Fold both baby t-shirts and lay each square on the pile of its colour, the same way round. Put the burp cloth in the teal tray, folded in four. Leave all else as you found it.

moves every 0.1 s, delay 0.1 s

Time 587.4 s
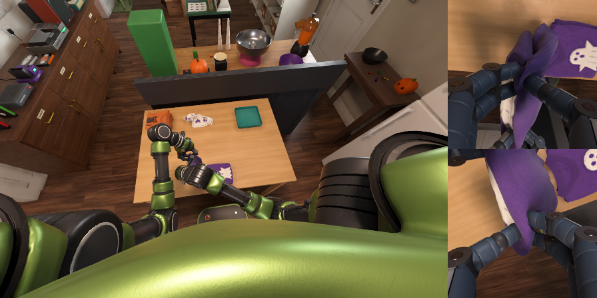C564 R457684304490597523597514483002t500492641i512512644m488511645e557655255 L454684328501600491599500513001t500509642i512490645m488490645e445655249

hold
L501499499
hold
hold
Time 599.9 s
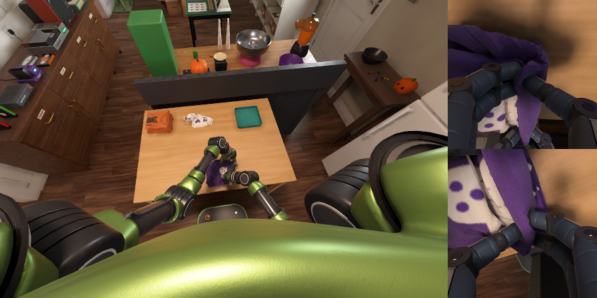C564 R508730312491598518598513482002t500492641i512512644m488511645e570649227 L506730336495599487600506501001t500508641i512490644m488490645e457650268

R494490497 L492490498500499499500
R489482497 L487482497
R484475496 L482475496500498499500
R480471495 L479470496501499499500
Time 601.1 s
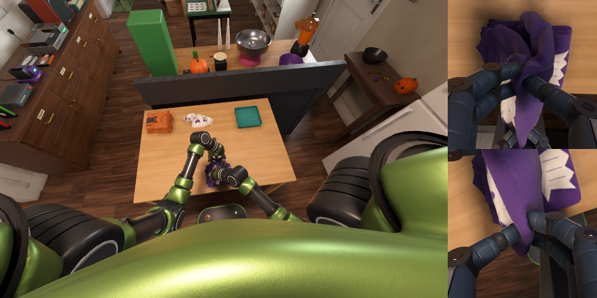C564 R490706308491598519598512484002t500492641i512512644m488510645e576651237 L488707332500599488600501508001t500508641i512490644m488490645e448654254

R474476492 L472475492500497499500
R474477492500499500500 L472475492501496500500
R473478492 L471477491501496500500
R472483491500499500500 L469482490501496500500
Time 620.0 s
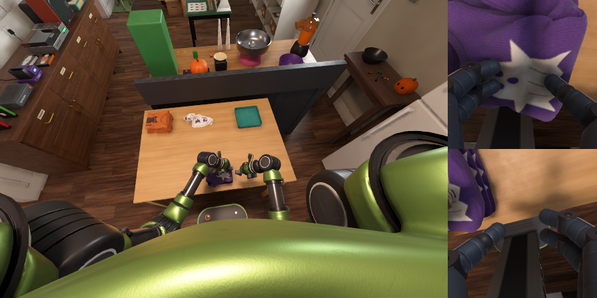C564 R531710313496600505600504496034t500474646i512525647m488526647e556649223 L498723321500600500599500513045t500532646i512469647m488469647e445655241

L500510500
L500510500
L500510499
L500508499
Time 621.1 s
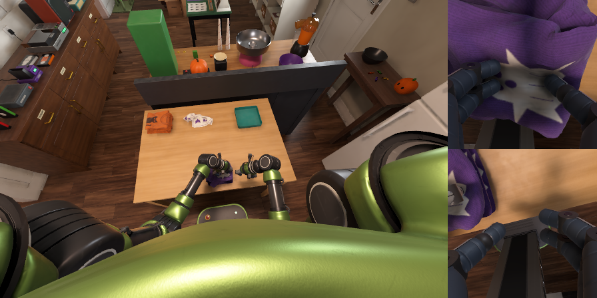C564 R531710313496600505600504496034t500474646i512525647m488526647e556649223 L498729321500600500599500513045t500532646i512470647m488469647e446655242

L499484499
L499472500
L499464502
L495464511
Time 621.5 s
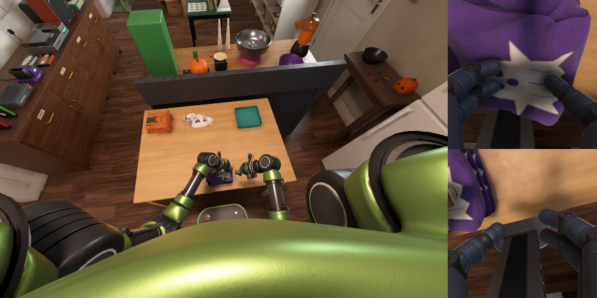C564 R531710313496600505600504496034t500474646i512525647m488526647e556649223 L498721321500600500599500513045t500532646i512469647m488469647e445655241

L491470521
L487478531
L486484536
L486489537
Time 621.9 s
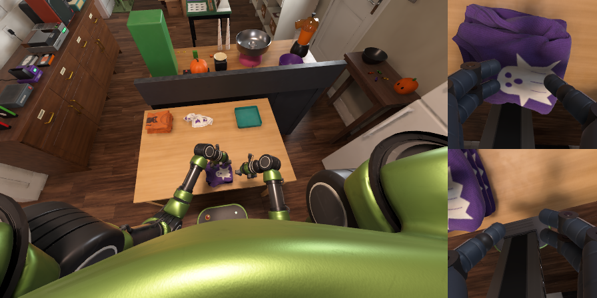C564 R531710313496600505600504496034t500474646i512525647m488526647e556649224 L495713329500600500599500513045t500532646i512469647m488469647e447655245

L487493534
L489496527
L491498520
L495498511
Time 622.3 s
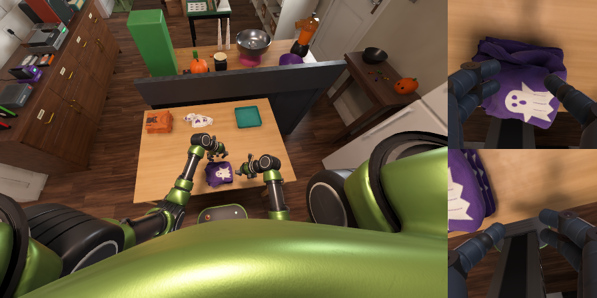C564 R531710313496600505600504496034t500474646i512525647m488526647e556649223 L490711341500600500599500513045t500532646i512469647m488469647e449654255

hold
L499499500
hold
hold
R493500499501501500500t500499500i500501500 L502500497499500500500m500501500
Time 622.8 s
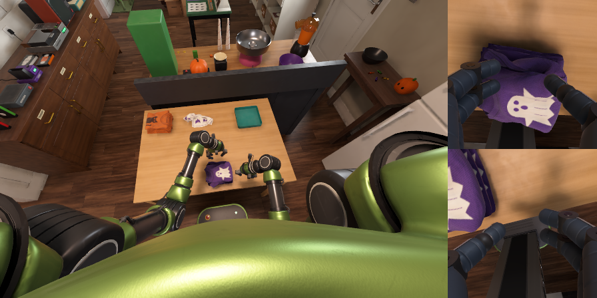C564 R531710313496600505600504496034t500474646i512525647m488526647e556649223 L489710342500600500599500513045t500532646i512469647m488469647e449653257

R484500498502502501500t500497500i500502500m500502500 L505500495498500500500t500499500i500501500
R474501497503503501500 L508502493496501500500
R467502497504504501500i500503500m500503500 L510504491496502499500m500501500
R463504497505505501500t500499500 L511506489495503499500t500499500
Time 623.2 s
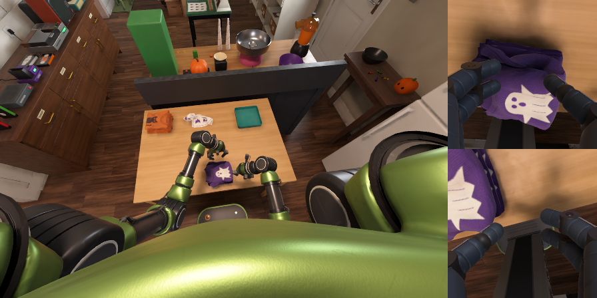C564 R524711312496600508600505493039t500471646i512527647m488527647e561649222 L492711340500600496599500512043t500531646i512470647m488470647e450653257

R462506497505505501500t500499500 L512508488495503499500
R462509497505505502500 L512511488495503499500
R463511498505505502500 L512513488496502499500
R468516498505505502500 L511516489497502499500
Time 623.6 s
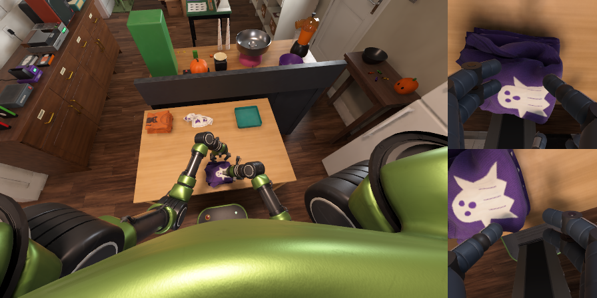C564 R510714312495599514599506487041t500470646i512529647m488529647e569649226 L496715336501600490600500509043t500530646i512470647m488470647e451653258

R473519498504504502500 L510517490498502499500
R481519498503503502500 L507515492
R487515499503502501500 L505512494
R493511499 L503509496
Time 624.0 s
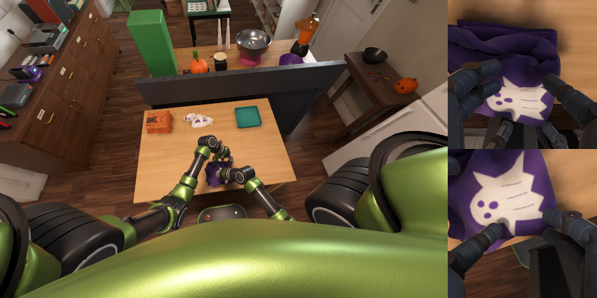C564 R503720311495598517598508483041t500470646i512529647m488529647e572649229 L499720334502599488600499507043t500530646i512470647m488470647e452653259

R496508499 L501508497
R499508499 L500508498
R500510499 L500510499
R500512499 L500511500
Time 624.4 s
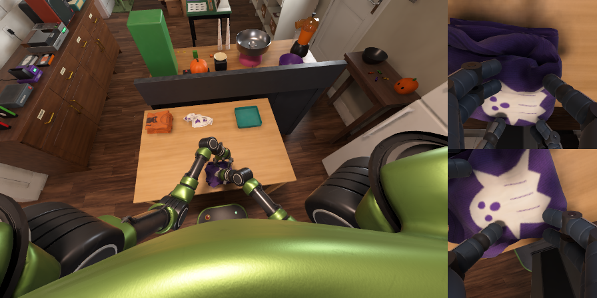C564 R502723312495598519598509483041t500470646i512529647m488529647e573650231 L499723333502599488600499507043t500530646i512470647m488470647e452653259

R500512499 L500511499
R500511499 L499511499
R500510499 L499510499
R500508499 L499508499
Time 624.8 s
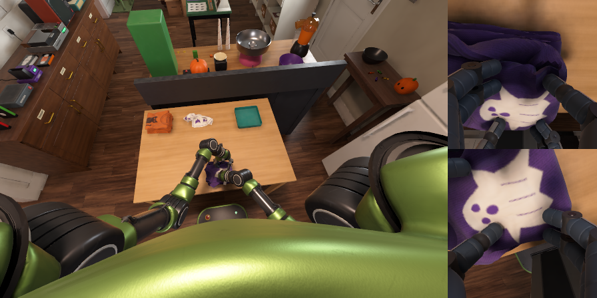C564 R502727312494598519598509483041t500470646i512529647m488529647e572650232 L499727333502599488600499507043t500530646i512470647m488471647e452653259

R500506499m500500499 L500506499
hold
Ri500501500
hold
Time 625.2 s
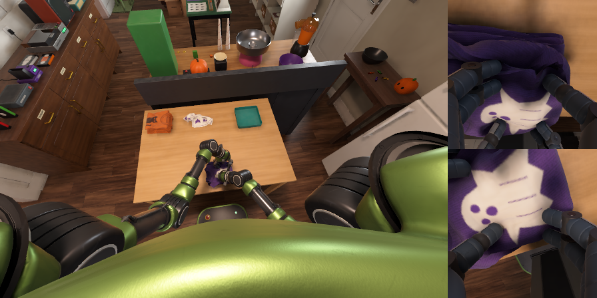C564 R502729312495598519598509483041t500470646i512528646m488529646e572650232 L499729333502599488600499507042t500530646i512470647m488471647e452653260

hold
R499501499t500499500
R499497499 L500495499
R499489499 L500487499
R500477500m500500501 L499476500
R502465500i500501500 L498466500
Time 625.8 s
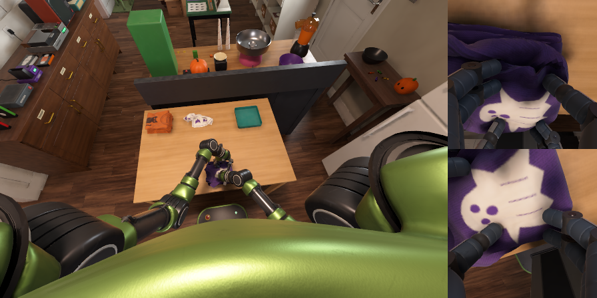C564 R502727312495598519598509483042t500470646i512529647m488529646e572650232 L499727333502599488600499507042t500530646i512470647m488471647e452653260

R509462504499499500500 L496463503501500501500i500501500
R520467509497497499500 L492467507502499501500
R530476516496496499500t500501500i500499500 L488475512503498501500
R535483519496495499500 L486483515504498501500
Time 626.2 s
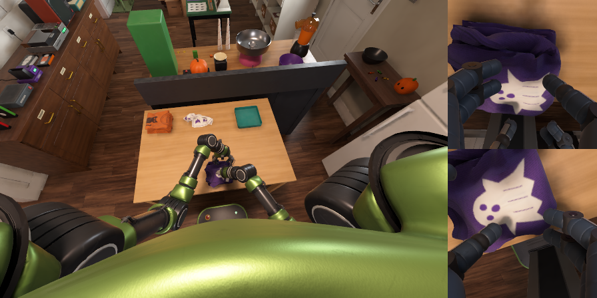C564 R508714315494599516599508485043t500470646i512530647m488529647e569650228 L497714336501600491600499508042t500530646i512471647m488471647e451653258

R538489521496495499500 L485489518504497501500t500499500m500501500
R539492521496494498500 L484492518505497501500
R539494521496494498500m500499500 L484494517505497501500
R537496519496495498500 L485496515505498501500
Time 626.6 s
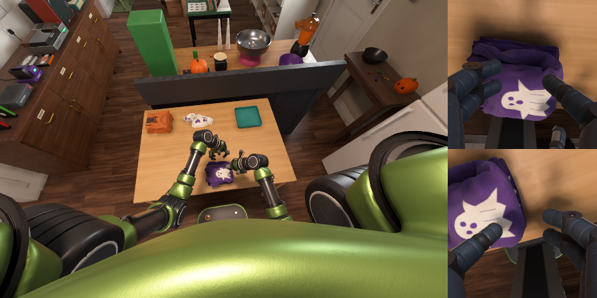C564 R519711321494599511599507491041t500470646i512529647m488529647e561651229 L492711342501600495599500511041t500530646i512471647m488471647e451653259

R532497516496496498500 L488497513504498500500i500501500m500501500
R525499512497497499500 L490499510
R517499508498498499500 L493499507502499500500
R509499504
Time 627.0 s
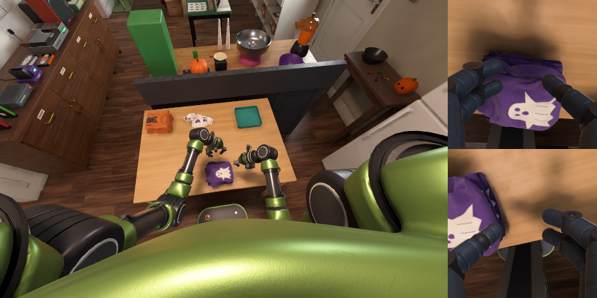C564 R531710327495600507600505496041t500470646i512529647m488528647e555653236 L488710346501600499599500513040t500529646i512472647m488472647e450653260

hold
hold
hold
B501500500
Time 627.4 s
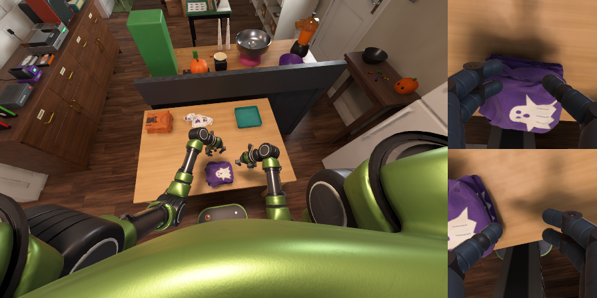C564 R532710328496600506600505496041t500470646i512529647m488528647e554653237 L488710347500600500599500513040t500529646i512472647m488472647e450653260

B507502500
B519505500
B533509500
B543512500
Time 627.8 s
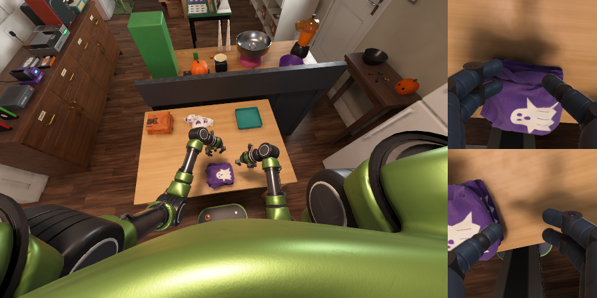C563 R531710329495600507600505496041t500470646i512529647m488528647e553654240 L487710349500600501599500513040t500529646i512472647m488472647e448653264

B549514500
B550515500
B546514500
B538511500
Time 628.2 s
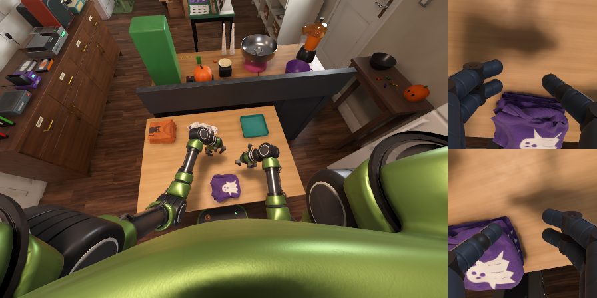C564 R532711327496600506600504496041t500470646i512529647m488528647e555653235 L488711346500600500599500513040t500529646i512472647m488472647e451652259

B526507500
B512503500
hold
hold
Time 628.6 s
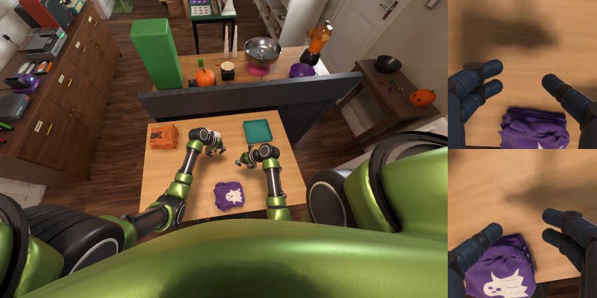C564 R532710326496600506600504496041t500470646i512529647m488528647e555653234 L488710345500600500599500513040t500529646i512472647m488472647e451653258

hold
hold
hold
hold
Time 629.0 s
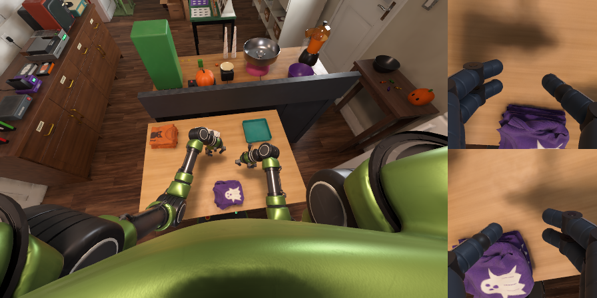C564 R532710328496600506600505496041t500470646i512529647m488528647e554653238 L487710347500600500599500513040t500529646i512472647m488472647e450653261

hold
hold
hold
hold
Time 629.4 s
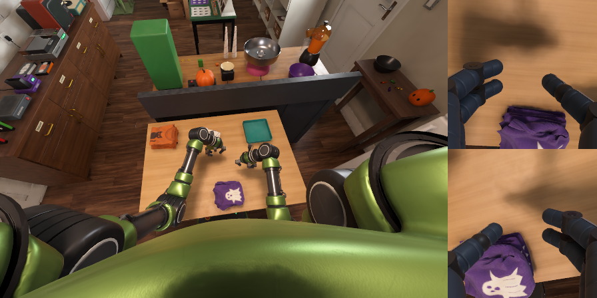C564 R532710328496600506600505496041t500470646i512529647m488528647e554653237 L488710347500600500599500513040t500529646i512472647m488472647e450653260

hold
hold
hold
R500499499 L500499499
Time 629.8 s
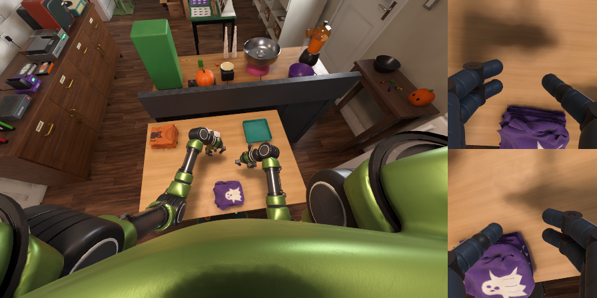C564 R532710328496600506600505496041t500470646i512529647m488528647e554653237 L488710347500600500599500513040t500529646i512472647m488472647e450653260

Re500506500 L500498498e500506500
R500498498e500510500 Le500510500
Re500515501 Le500515501
Re500517501 Le500517501
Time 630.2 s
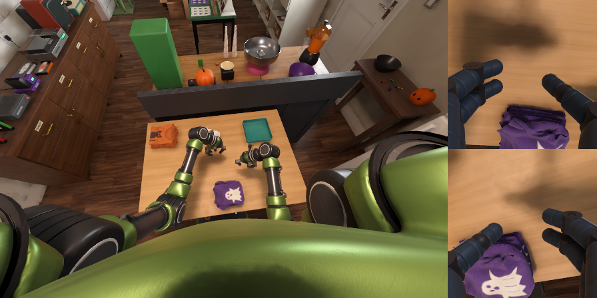C564 R532708328496600507600505496041t500470646i512529647m488528647e554653237 L488708347500600500599500513040t500529646i512472647m488472647e450652260

Re500520502 Le500519502
Re500523502 Le501522502
Re500525503 Le501524503
Re500527504 Le501525504
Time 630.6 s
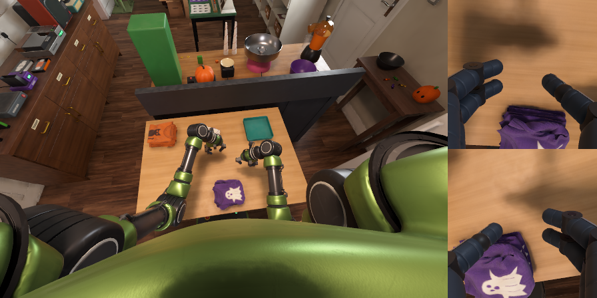C564 R532701328496600507600505496041t500470646i512529647m488528647e554652237 L488701347500600500599500513040t500529646i512472647m488472647e450652260

Re500527505 Le501525505
Re500527506 Le501525505
Re500527507 Le501524506
Re500526507 Le501523506
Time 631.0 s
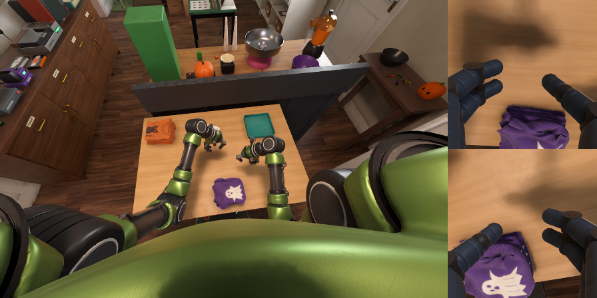C564 R532691328496600507600505496041t500470646i512529647m488528647e554654239 L488691347500600500599500513040t500529646i512472647m488472647e450652262

Re500524507 Le501522506
R500500499e500522507 Le501519506
Re500519507 L500500499e501517505
Re500516506 Le501513505
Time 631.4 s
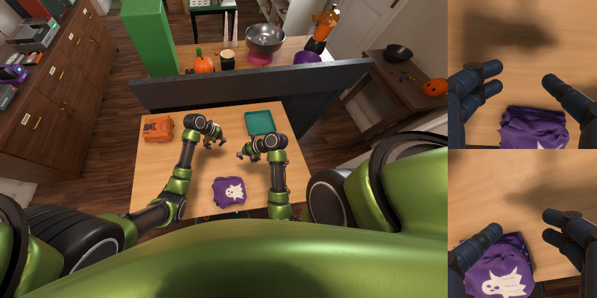C564 R532684328496600507600504496041t500470646i512529647m488528647e554653240 L488684347500600500599500513040t500529646i512472647m488472647e451651263

R499500499
Re500508503 Le501506503
hold
hold
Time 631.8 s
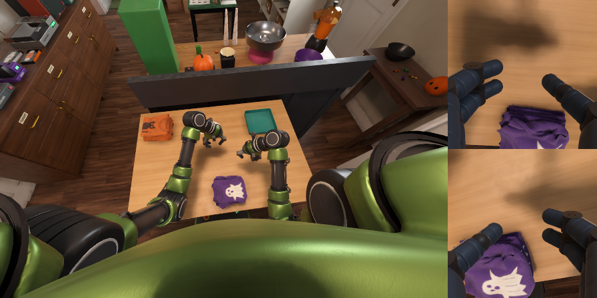C564 R532680328496600507600505496041t500470646i512529647m488528647e554654242 L488680347500600500599500513040t500529646i512472647m488472647e451651265

R500500499
hold
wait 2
R496500509t500501500i500499500 L494500505500496500500
R491500520500501500500i500499500m500499500 L488501512500492500500t500499500i500501500m500501500
